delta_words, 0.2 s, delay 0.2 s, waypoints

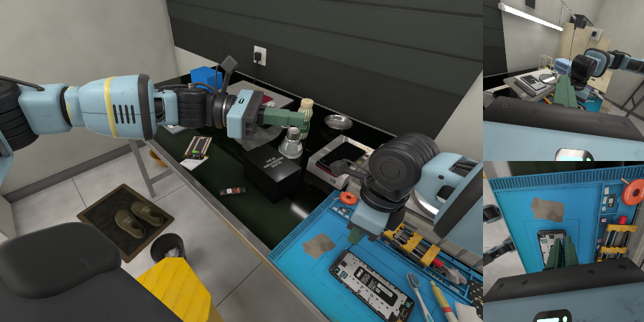R 238 432 256, -1 100 0, 62 1 78, 7. L 104 220 367, 97 0 -23, -23 -1 -97, 0. Base. Camera 507, 0 66 75, 100 0 0

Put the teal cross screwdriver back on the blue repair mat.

R near 2 ccw 52 close 3 L right 0 open 1 B500500500
